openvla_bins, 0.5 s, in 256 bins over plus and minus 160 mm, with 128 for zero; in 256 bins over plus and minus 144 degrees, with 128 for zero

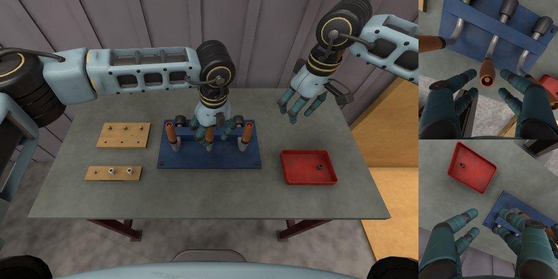R 227 -75 523, 0 55 84, -87 42 -27, 32, tips 19 -24 131, 19 24 131, -19 24 131, -19 -24 131. L 9 -14 553, 0 55 83, 92 -32 21, 37, tips 19 27 131, 19 -26 131, -19 -26 131, -19 26 131. Base. Head 0 57. Camera 633, 0 -55 -84

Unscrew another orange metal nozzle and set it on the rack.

128 128 128 128 128 128 72 128 128 128 128 128 128 128 128 128 128 128 128 128 128 129 128 128 128 84 128 128 128 128 128 128 128 128 128 128 128 128 128 128 128 128 128
